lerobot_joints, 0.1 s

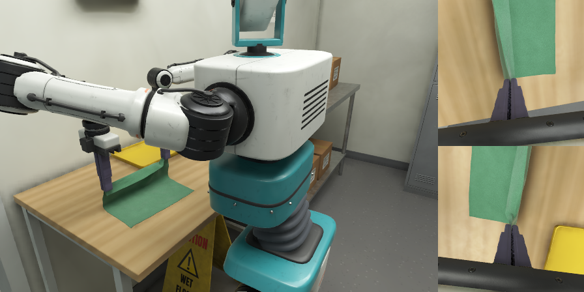R joints 90 29 -92 102 89 -88 -10, 441 -92 102, 1 0 -100, 99 -12 1, 2. L joints 105 30 -115 97 101 -71 -34, 470 134 84, 0 0 -100, -99 11 0, 2. Torso joints 398. Base. Camera -230 632 536, 49 -78 -38, -85 -53 -1
{"right_j1.pos": 90.2, "right_j2.pos": 28.6, "right_j3.pos": -92.4, "right_j4.pos": 101.7, "right_j5.pos": 89.2, "right_j6.pos": -87.8, "right_j7.pos": -9.9, "right_grip.pos": 2, "left_j1.pos": 104.8, "left_j2.pos": 29.6, "left_j3.pos": -115.2, "left_j4.pos": 97.1, "left_j5.pos": 101.0, "left_j6.pos": -71.2, "left_j7.pos": -33.7, "left_grip.pos": 2, "t1.pos": 398.1, "forward.pos": 0.0, "left.pos": 0.0, "turn_left.pos": 0.0}

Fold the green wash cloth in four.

{"right_j1.pos": 89.9, "right_j2.pos": 29.2, "right_j3.pos": -92.7, "right_j4.pos": 105.9, "right_j5.pos": 88.9, "right_j6.pos": -87.6, "right_j7.pos": -6.3, "right_grip.pos": 0, "left_j1.pos": 105.3, "left_j2.pos": 31.1, "left_j3.pos": -115.8, "left_j4.pos": 101.0, "left_j5.pos": 100.2, "left_j6.pos": -70.7, "left_j7.pos": -31.7, "left_grip.pos": 1, "t1.pos": 397.7, "forward.pos": 0.0, "left.pos": -0.1, "turn_left.pos": 0.0}
